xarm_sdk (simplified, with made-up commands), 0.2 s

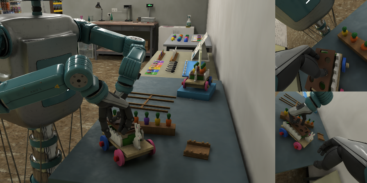R 540 -210 1042, 0 1 -100, 45 90 1, 30, tips 15 25 124, 24 69 125, 6 69 125. L 431 5 956, 31 11 -94, 88 35 33, 14, tips 16 -26 125, 15 -67 125, 7 -44 74. Base. Camera 930 -806 1403, -45 84 -32, 88 47 0
right.set_servo_cartesian([540.3, -210.5, 1042.5, 179.7, -0.2, 153.6])
right.set_gripper_position(262)
right.move_thumb(15.5, 24.6, 124.4)
right.move_index(24.3, 69.0, 125.2)
right.move_middle(6.3, 69.4, 125.2)
left.set_servo_cartesian([431.0, 4.8, 955.7, 160.9, 0.8, 111.2])
left.set_gripper_position(125)
left.move_thumb(15.5, -26.4, 124.5)
left.move_index(15.2, -67.3, 125.0)
left.move_middle(6.5, -43.7, 74.0)
base.move(0.0, 0.0, 0.0)

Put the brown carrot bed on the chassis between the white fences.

right.set_gripper_position(263)
right.move_thumb(16.1, 23.9, 124.8)
right.move_index(24.2, 69.0, 125.2)
right.move_middle(6.2, 69.3, 125.2)
left.set_servo_cartesian([431.9, 5.3, 954.7, 160.9, 0.8, 111.7])
left.set_gripper_position(121)
left.move_thumb(15.4, -25.6, 124.9)
left.move_index(15.3, -67.2, 125.1)
left.move_middle(6.5, -43.7, 73.7)
base.move(0.1, -0.1, 0.0)
